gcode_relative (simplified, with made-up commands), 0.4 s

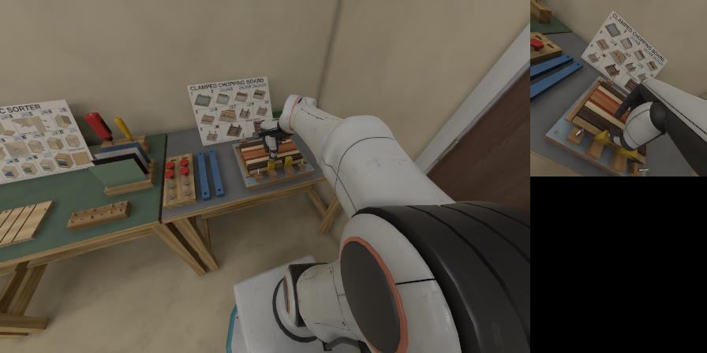R 549 -74 130, 10 -1 -100, 100 0 10, 15, tips 21 41 176, 23 92 178, 8 62 106, -14 57 94, -30 55 84. Base. Head -19 47. Camera 16 130 595, 65 -22 -73, -33 -94 0

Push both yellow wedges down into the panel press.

G91 G1 X-1.1 Y0.9 Z10.9 A0.0 B0.0 C0.0 S14.8
